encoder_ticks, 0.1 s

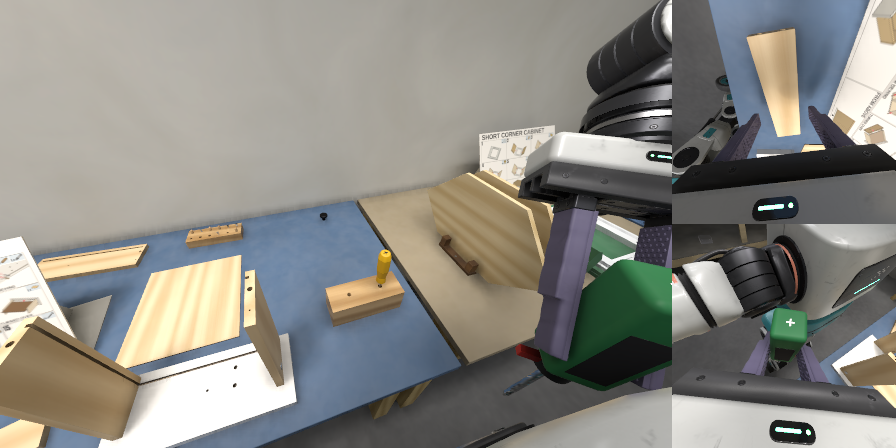R joints 146 83 -117 126 -19 106 101, 158 -240 376, -54 46 -70, 64 77 1, 42. L joints 84 85 -107 58 -53 79 -112, 361 597 69, 10 -41 -91, 97 24 0, 89. Torso joints 386. Base. Camera 151 -26 565, 73 -23 -64, -30 -95 0
3706,2991,722,3483,1827,3257,3195,42,3001,3013,834,2706,1444,2941,778,89,386,0,0,2048

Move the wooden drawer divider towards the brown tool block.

3706,2991,723,3483,1827,3257,3195,32,2980,2990,787,2691,1490,2896,750,89,386,0,0,2048
